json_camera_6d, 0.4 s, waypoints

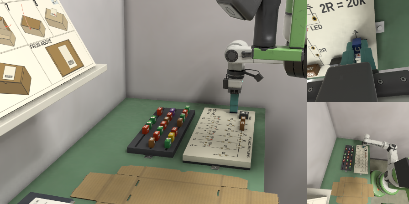R 313 23 1610, 0 95 30, 26 -29 92, 15. Base. Camera 530, 0 -95 -30
{"arm": {"position": [0.313, 0.023, 1.610], "rotation": [-0.967, -0.078, 0.244, 0.256, -0.295, 0.921], "gripper": 0.015}, "base": [0.000, 0.000, 0.000]}

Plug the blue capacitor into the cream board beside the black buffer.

{"arm": {"position": [0.313, 0.021, 1.609], "rotation": [-0.967, -0.078, 0.244, 0.256, -0.294, 0.921], "gripper": 0.029}, "base": [0.000, 0.000, 0.000]}
